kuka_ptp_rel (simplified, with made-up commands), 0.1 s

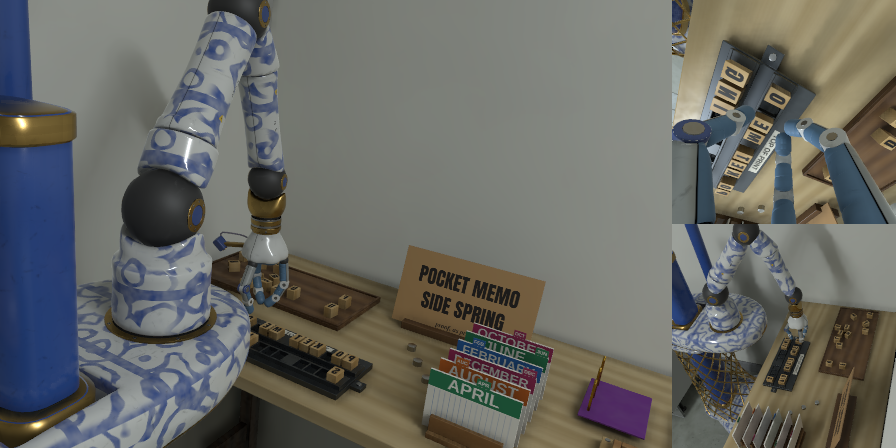R joints -13 30 -2 132 -2 18 13, 394 56 76, 2 -3 -100, 100 -1 2, 26, tips 0 -43 147, 9 4 147, -9 4 147. Torso joints 590. Base. Camera -536 -602 611, 84 46 -30, 51 -86 10

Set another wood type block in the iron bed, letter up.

PTP_REL {A1 -0.87, A2 2.10, A3 0.05, A4 -4.96, A5 0.33, A6 2.78, A7 0.87}
GRIP(25.3)
